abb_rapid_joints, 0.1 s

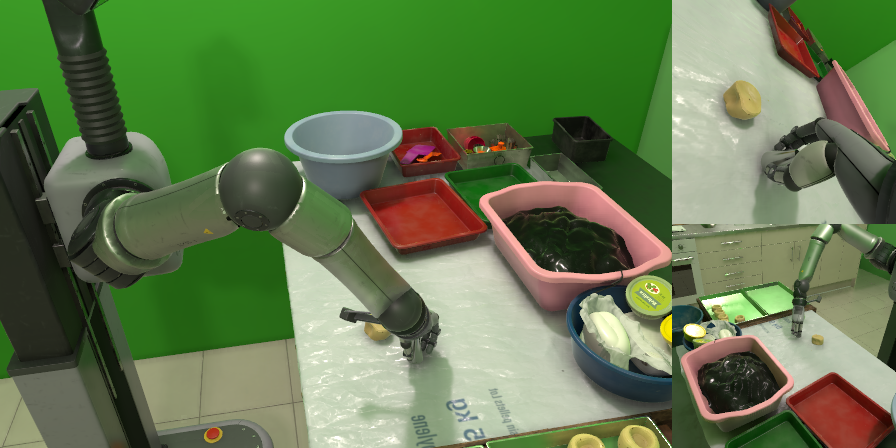R joints 129 29 6 103 -132 16 62, 501 -167 23, 0 0 -100, 64 77 0, 18, tips 13 25 104, 18 55 105, 4 55 105, -11 51 102. Torso joints 690. Camera 289 -850 739, 11 83 -54, 99 -15 -4
MoveAbsJ [129.2,29.2,5.9,103.0,-132.1,16.4,62.2], vmax, fine, tool0;
g_MoveTo 17.7;
Set_thumb [13.0,24.7,103.6];
Set_index [17.8,54.8,104.7];
Set_middle [3.5,55.1,105.1];
Set_ring [-10.6,51.0,102.2];
Set_torso [690.0];

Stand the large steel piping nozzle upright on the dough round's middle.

MoveAbsJ [133.9,27.3,4.0,105.2,-133.9,17.8,66.4], vmax, fine, tool0;
g_MoveTo 2.7;
Set_thumb [13.2,28.3,103.5];
Set_index [17.7,52.2,104.8];
Set_middle [3.5,52.3,105.3];
Set_ring [-10.6,49.7,102.2];
